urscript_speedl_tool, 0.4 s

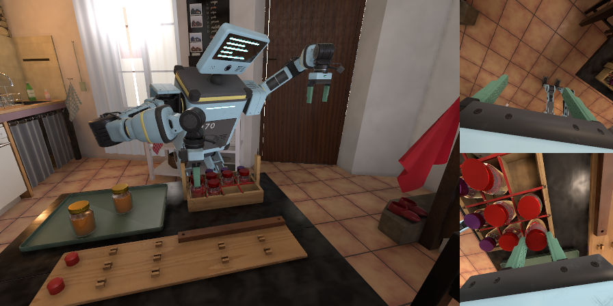R -117 323 637, -1 100 1, 22 1 -97, 39. L 419 93 1022, 0 100 0, -84 0 -55, 110. Base. Camera 1172, 0 33 94, 100 1 0

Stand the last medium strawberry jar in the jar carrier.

speedl(in_tool([0.000, 0.000, 0.041, 0.00, 0.00, 0.00]), a=5) # right
rq_move(255) # right
speedl(in_tool([0.000, 0.000, 0.000, 0.00, 0.00, 0.00]), a=5) # left
rq_move(0) # left
set_base([0.000, 0.000, 0.000])
